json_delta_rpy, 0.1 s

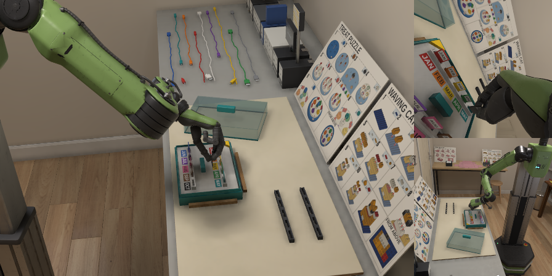R 194 -528 928, -53 -21 -82, 23 -97 10, 0, tips 15 39 124, 24 52 125, 6 52 125, -10 44 55. Base. Camera -1006 -649 1789, 83 9 -55, 7 -100 -5

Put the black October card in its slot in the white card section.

{"arm": {"position": {"x": -9.4, "y": 11.4, "z": -3.4}, "rotation": {"roll": 0.6, "pitch": -0.4, "yaw": -0.9}}}
